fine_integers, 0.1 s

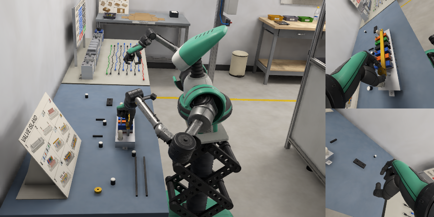R 379 -419 224, 0 2 -100, 100 0 0, 16, tips 17 25 106, 17 68 108, 7 44 74, -10 40 66, -21 39 59. L 402 120 109, 1 -1 -100, -33 94 -1, 13, tips 16 -27 124, 15 -67 124, 7 -45 70, -10 -42 62, -21 -41 56. Base. Camera 421 1564 897, -11 -89 -44, -99 9 7
37941,-41851,22437,-22179,-22126,-216,1578,1725,2515,10627,1735,6818,10785,664,4368,7361,-974,4000,6619,-2148,3944,5934,40222,11958,10893,-5245,30931,-110,1343,1604,-2742,12411,1531,-6696,12450,670,-4474,6992,-981,-4196,6154,-2149,-4075,5633,0,0,0

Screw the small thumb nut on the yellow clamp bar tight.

37945,-41843,22437,-22180,-22127,-216,1591,1720,2524,10619,1733,6822,10781,665,4366,7325,-980,3987,6552,-2101,3948,5941,40225,11953,10897,-5245,30931,-113,0,1304,-4504,12005,1741,-5044,12069,667,-4474,7004,-984,-4193,6151,-2122,-4077,5648,-2,7,-1
